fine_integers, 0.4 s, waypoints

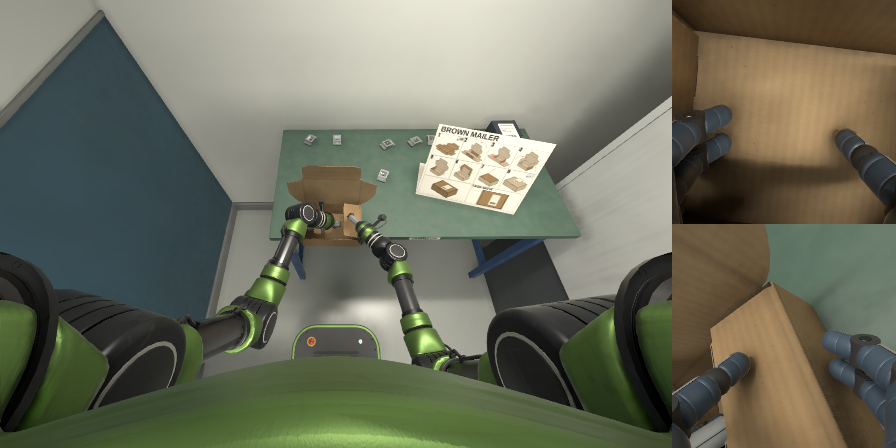R 555 -88 77, 76 20 -62, -30 -75 -60, 54, tips 0 -34 144, 12 36 146, -12 41 146. L 558 52 22, 32 4 -95, 1 -100 -4, 75, tips 0 46 146, 12 -45 147, -12 -46 147. Base. Head 0 62. Camera 92 -1 913, 47 0 -88, 0 -100 0
55468,-8753,7741,-23611,7469,-10139,5446,0,-3351,14410,1151,3554,14595,-1152,4056,14615,55751,5194,2181,-30636,-57,-4955,7517,0,4645,14579,1152,-4531,14667,-1152,-4632,14658,0,0,0,5,10816

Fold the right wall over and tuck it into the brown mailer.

56322,-8166,5969,-26132,5184,-10844,6381,0,-3951,14590,1151,3768,14679,-1151,3979,14658,55655,5333,1171,-30675,5,-4885,7512,0,4702,14623,1151,-4569,14668,-1151,-4395,14739,6,11,6,2,10817
